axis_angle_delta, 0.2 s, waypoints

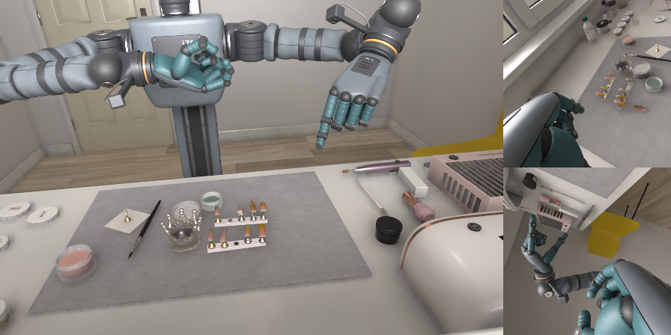R 358 110 293, 21 81 55, -28 59 -76, 8, tips 18 30 107, 18 64 108, 7 43 74, -10 40 66, -21 39 60. L 451 291 161, -15 -17 -97, -77 64 0, 71, tips 15 12 123, 15 -105 124, 6 -44 74, -10 -41 66, -21 -39 60. Camera 983 102 384, -88 6 -47, 10 99 -5

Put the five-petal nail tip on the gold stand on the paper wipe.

right position: 3.6 -0.3 1.1; rotation: 0.29 0.94 -0.20 28.4; gripper: 0.9; thumb: 0.0 0.0 0.0; index: 0.0 0.0 0.0; middle: 0.0 0.0 0.0; ring: 0.0 0.0 -0.1; little: 0.0 0.0 0.0
left position: 0.0 0.0 0.1; rotation: -0.07 -0.30 0.95 0.5; gripper: 7.1; thumb: 0.0 0.0 0.0; index: 0.0 -0.1 0.0; middle: 0.0 0.0 0.0; ring: 0.0 0.0 0.0; little: -0.1 0.1 0.0
